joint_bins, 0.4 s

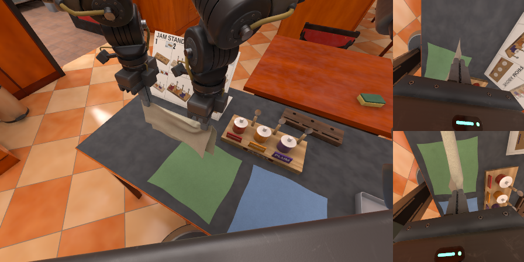R joints 122 11 -100 121 -70 25 143, 403 -66 242, 0 0 -100, 85 -53 0, 2. L joints 122 11 -113 98 -70 29 -127, 516 96 242, 0 0 -100, 84 -54 0, 2. Torso joints 657. Base. Head -7 53. Camera 124 -8 585, 60 -7 -80, -12 -99 0

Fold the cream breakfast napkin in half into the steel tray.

128 128 128 129 128 128 128 7 128 128 128 128 128 128 128 7 128 128 128 93 128 128
